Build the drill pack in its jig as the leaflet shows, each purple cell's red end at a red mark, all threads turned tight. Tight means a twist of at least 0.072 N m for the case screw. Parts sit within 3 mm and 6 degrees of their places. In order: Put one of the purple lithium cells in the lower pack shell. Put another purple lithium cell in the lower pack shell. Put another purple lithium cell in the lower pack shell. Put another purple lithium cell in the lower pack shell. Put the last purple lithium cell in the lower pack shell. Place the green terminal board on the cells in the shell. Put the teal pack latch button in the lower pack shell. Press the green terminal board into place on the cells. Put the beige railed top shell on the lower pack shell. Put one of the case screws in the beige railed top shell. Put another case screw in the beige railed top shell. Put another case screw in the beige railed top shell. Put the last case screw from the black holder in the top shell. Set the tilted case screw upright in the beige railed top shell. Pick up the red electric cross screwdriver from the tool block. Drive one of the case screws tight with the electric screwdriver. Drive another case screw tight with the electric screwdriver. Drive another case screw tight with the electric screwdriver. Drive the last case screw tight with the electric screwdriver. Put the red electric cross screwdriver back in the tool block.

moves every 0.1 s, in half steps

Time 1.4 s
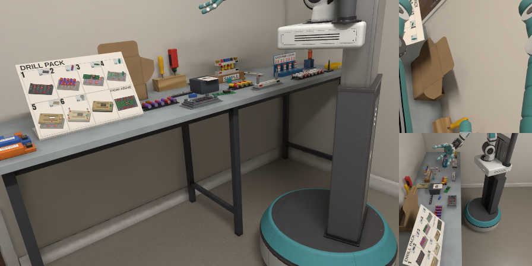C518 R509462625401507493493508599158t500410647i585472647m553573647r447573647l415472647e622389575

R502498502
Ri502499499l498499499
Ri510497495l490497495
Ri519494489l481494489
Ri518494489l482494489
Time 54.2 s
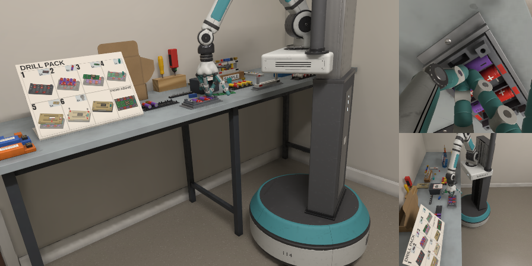C518 R509573611499600500419499441000t500492647i602467638m506502649r494502650l398467638e572430615

R507502503t500499499i502499499m499503499r502503500l497499498
R500486502t500491499i508498494m505510499r500505497l492497494
R469466499500498512500t500486500i511497492m508514500r495512497l489496491
R439452496500500526500t500487500i506498495m507513498r492516497
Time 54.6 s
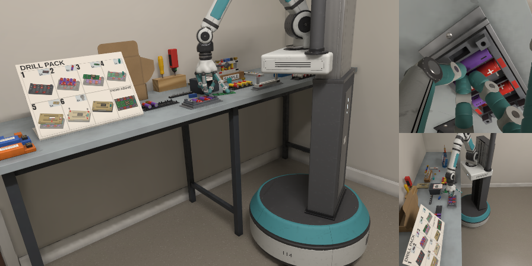C518 R506570611496600500420496440007t500485646i607465635m509509648r495504648l392465634e574429615

R432458495499500535500m504508499
R432468495498500541500t500498500i504499496r494509500
R424478494498500537500i503499497r498504500
R410484492499500529500r500501500
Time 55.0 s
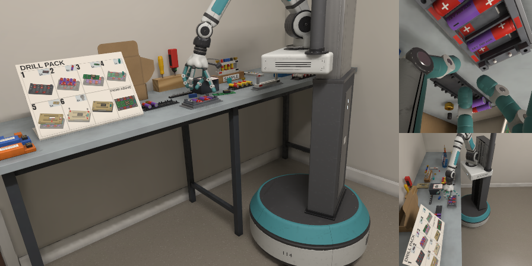C518 R489563609469595498424474441028t500478646i611464631m513517647r487518646l387463629e576427615

R399492492498502514500
R399496492
R406502493500500488500t500501500m499500500r501499500
R414504494500500476500
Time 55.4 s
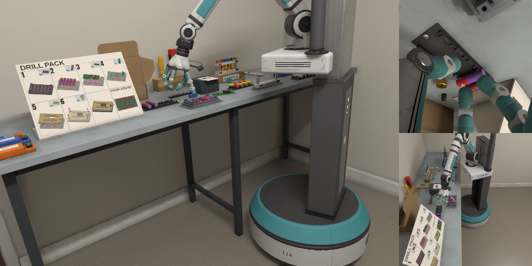C518 R467562606467595498424472442028t500478646i613464629m513517647r487518647l387463629e563435614

R424508496501502469500
R437510496501502467500
R442510495501500469500
R442510495500500478500
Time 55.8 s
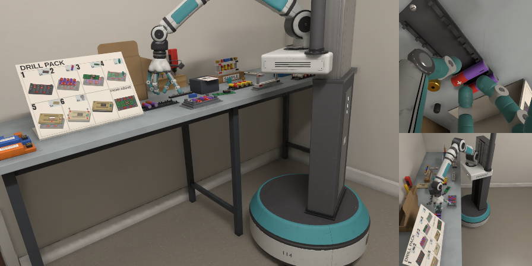C518 R452565605492600499419493442026t500479646i613464629m513517647r488517647l387463629e546453612

R444510495501500484500
R465504498501500492500
R490500500500500498500
hold
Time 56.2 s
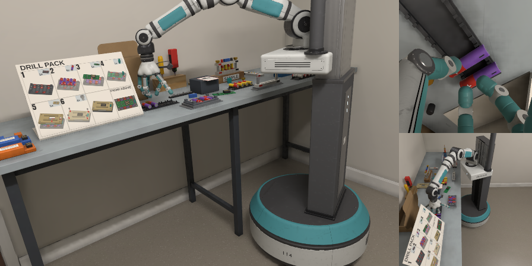C518 R444567604501600500419500442026t500479646i613464629m513517647r488517647l387463629e539467612

hold
R498520498
R493544495
R495546495
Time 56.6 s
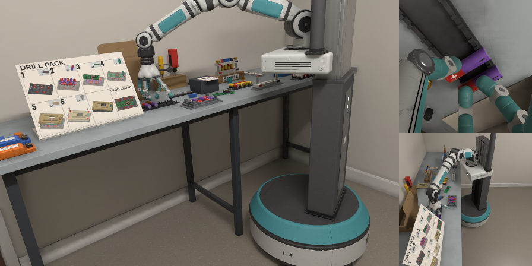C518 R443572603500600500419500442026t500479646i613464629m513517647r488517647l387463629e537470611

R502532498
R504514501
hold
Rr499502501
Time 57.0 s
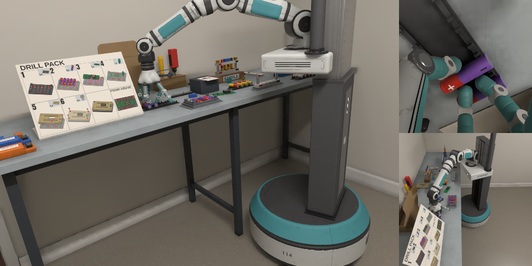C518 R443576603500600500419500442024t500479646i613464629m512515646r488515646l387463629e536472611

Rm500502500
R502500500t500501500m499500500r500501501
Rt500505500m497498501r502498501
Rr502498501
Rt500505500m497497500r503497500
Rt500501500m497496500r503496500
Rt500502499m498498499r502498499
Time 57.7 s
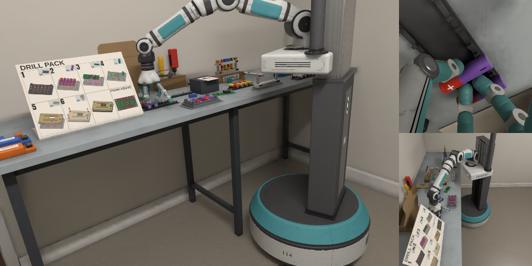C518 R443576603500600500419500442017t500483647i613464629m509513647r491513647l387463629e536472611

Rt500507496i496501503m496495497r503495497l503501503
Rt500513493i494502505m494492494r505492494l506502505
Rt500513493i494502505m495491494
Rt500513493i494502505m495490494r505491494l506502505
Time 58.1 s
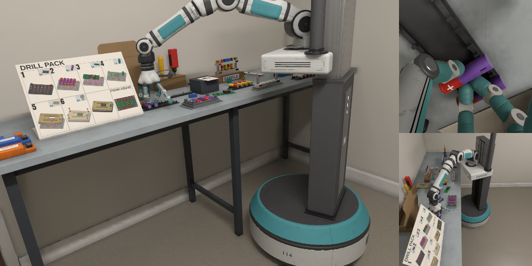C518 R443577603500600500419500442013t500484646i607465634m507512646r492512646l393465634e536472611

Ri494502505m496490495r504491495l506502505
Ri494502505l506502505
Ri494502504m497490495l506502504
R502494500i494502504r503491495l506502504
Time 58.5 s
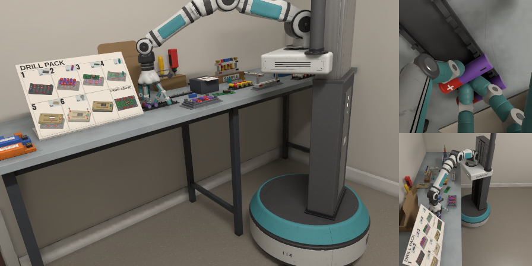C518 R443577603500600500419500442013t500484646i600467639m507512646r492511645l400467639e536472611

R502480500i493502504
R506462501500500502500i493502504l506502503
R531456501499500508500
R553458500498500514500i495502503m498490495l504501502
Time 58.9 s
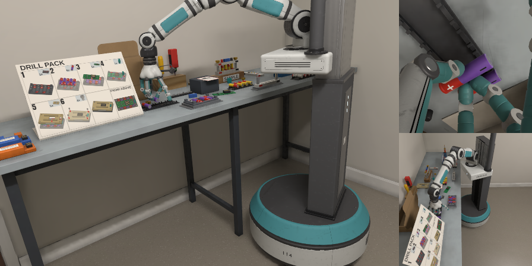C518 R447570603496600499419496442013t500484646i593470643m507511646r492511645l406469643e540465611

R562466498499500520500i496501502r502491496l505502502
R563476500498500527500
R571482501498500527500
R587486500498500523500
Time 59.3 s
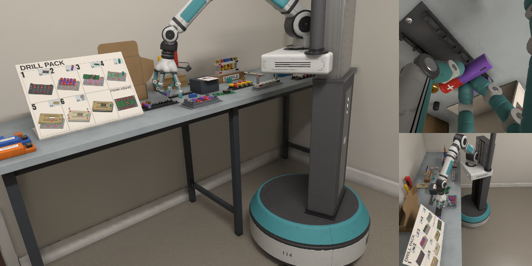C518 R461565603477597498421480442013t500484646i590470645m508511646r492511646l410471644e554444612

R599492498498500514500
R605498499
R601504498500500488500i499501500m499489494r501490495l501500501
R593510499501500471500
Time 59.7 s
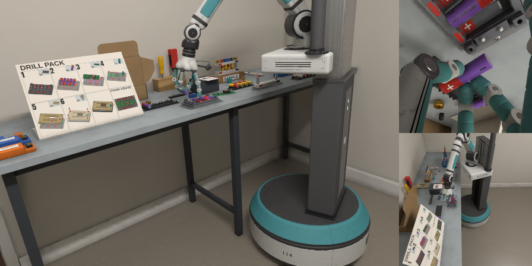C518 R483565603478598497421481442013t500484646i589471645m508511646r492511646l410471645e568432613

R587516500502500465500
R589522500502500465500
R571518499502500473500
R535508501502500486500
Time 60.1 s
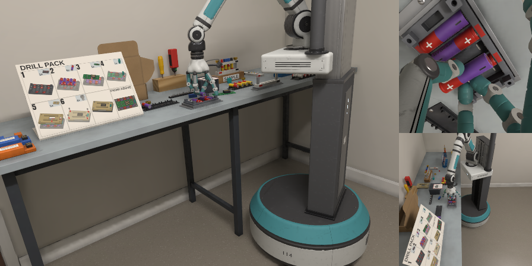C518 R499569604499600500418499442012t500484646i589471645m508511645r492511645l411471645e569432612

Rm499490496r500491496
hold
R502498500
R502504500502500502500t500514492m500490495
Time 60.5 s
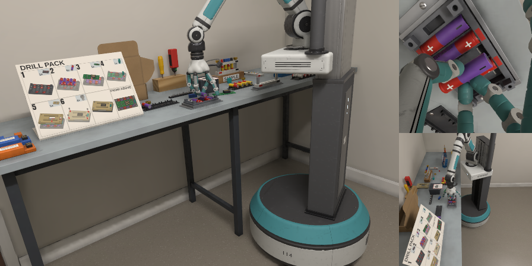C518 R499570604500600500418500442013t500484646i589471645m508511646r492511645l411471645e568432612

R500512500507502505500
R498516500509502507500
R500514500507500505500r499490496
R502510500503500504500
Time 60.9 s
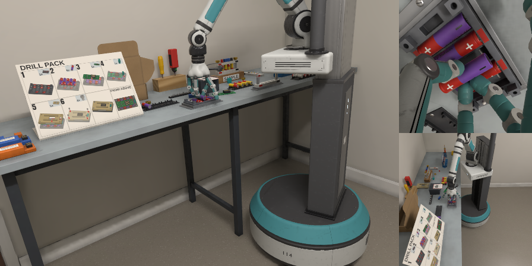C518 R499573604496600505418500443013t500484646i589471645m508511646r492511645l411471645e567433610

R504504499
R504502499
R506500497
hold
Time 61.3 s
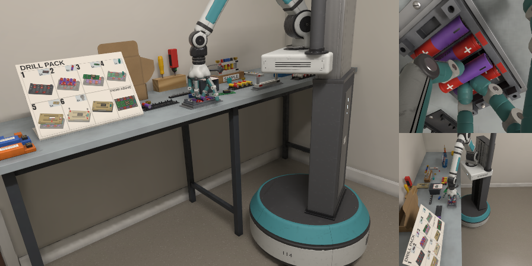C518 R499574603496600505418500443013t500484646i589471645m508511646r492511646l411471645e567433610

R502500500495500497500
R500500502493500497500m501490496r499490496
hold
hold
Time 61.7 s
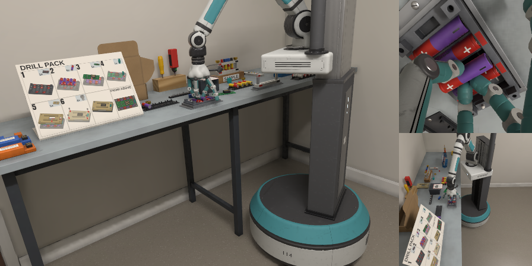C518 R499574603497600503418499443013t500484646i589471645m508511646r492511646l411471645e566434611

hold
R502500500t500507496m500495498r499495498
Rt500499500m500499500r500499500
Rm500501500r500501500
R502496502m501501500r499501500
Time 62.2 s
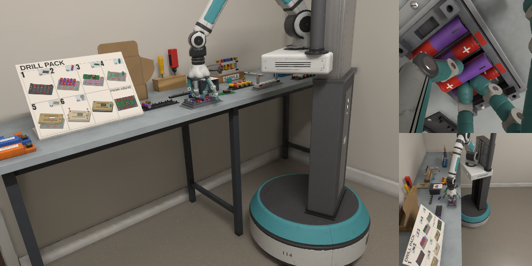C518 R499575603497600503418499443014t500482647i589471645m508511646r492511646l411471645e566434611

R504496501t500500499m501502500r499501500
R504494501t500499500m502501500r498501500
R502490502497500496500t500497500m502502500r498502500
R502486502495500495500t500498500i507498497m503503500r498503500l493498496
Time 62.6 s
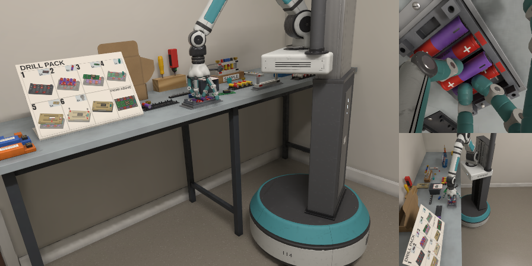C518 R499573603499600502418500443018t500481646i589471645m510512646r490512646l411471645e566434611

R507482505i515495491m502503500r498503500l487496492
R511480508498500500500i516495491m502503501r498503501l484495490
R511486504i514495490l487496492
Ri511496492l490497493
